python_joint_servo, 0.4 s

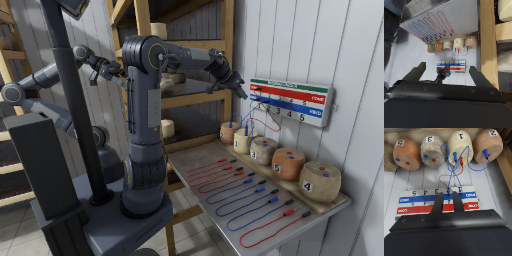R joints -69 17 -65 90 -31 46 38, 552 -256 1220, 66 -25 -71, 36 93 0, 22. L joints -31 -39 8 114 4 64 -17, 229 103 1292, 52 -63 -58, 77 64 0, 110. Torso joints 519. Base. Camera -213 -681 1404, 67 65 -36, 68 -73 -5
right.servo_j([-1.205, 0.292, -1.137, 1.564, -0.533, 0.800, 0.655])
right.gripper.move(0.022)
left.servo_j([-0.542, -0.678, 0.147, 1.981, 0.070, 1.119, -0.300])
left.gripper.move(0.110)
torso.move(0.519)
base.move(0.000, 0.000, 0.000)

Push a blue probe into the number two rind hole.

right.servo_j([-0.900, 0.414, -0.990, 1.421, -0.347, 0.736, 0.486])
